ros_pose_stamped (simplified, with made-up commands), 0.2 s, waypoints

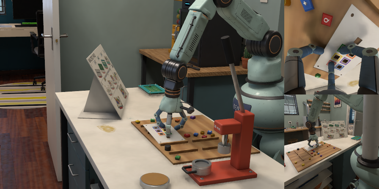R 473 137 16, 0 -10 -100, 100 3 0, 44, tips 0 -30 132, 26 15 132, -27 14 132. Base. Camera 1094 1587 590, -32 -91 -26, -95 32 2
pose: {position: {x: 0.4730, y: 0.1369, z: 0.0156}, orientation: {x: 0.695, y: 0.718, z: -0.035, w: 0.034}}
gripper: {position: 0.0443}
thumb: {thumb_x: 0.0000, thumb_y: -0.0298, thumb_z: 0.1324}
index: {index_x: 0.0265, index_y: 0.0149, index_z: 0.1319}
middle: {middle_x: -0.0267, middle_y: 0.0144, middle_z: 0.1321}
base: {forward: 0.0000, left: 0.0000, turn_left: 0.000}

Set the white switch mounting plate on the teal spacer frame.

pose: {position: {x: 0.4729, y: 0.1369, z: 0.0176}, orientation: {x: 0.695, y: 0.718, z: -0.036, w: 0.033}}
gripper: {position: 0.0293}
thumb: {thumb_x: 0.0000, thumb_y: -0.0296, thumb_z: 0.1326}
index: {index_x: 0.0233, index_y: 0.0134, index_z: 0.1314}
middle: {middle_x: -0.0223, middle_y: 0.0131, middle_z: 0.1310}
